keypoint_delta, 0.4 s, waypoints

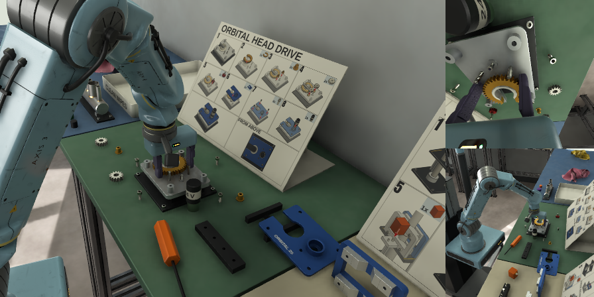R -105 493 706, 1 100 1, -83 1 -56, 65. Base. Camera 542, 3 52 85, 100 -5 0

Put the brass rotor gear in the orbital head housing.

R500500500505500505493500497 B500500500
